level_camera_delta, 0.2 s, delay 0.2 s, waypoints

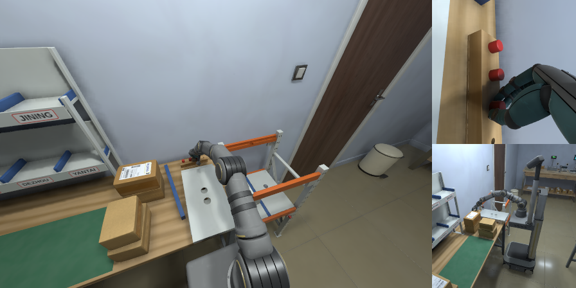R -128 667 681, 19 93 32, -87 0 49, 11, tips 13 27 104, 17 50 105, 4 51 105. Base. Camera 711, 0 63 78, 100 0 0

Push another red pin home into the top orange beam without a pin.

R508458498501499501489t501509498i500493498m500497499 B500500500
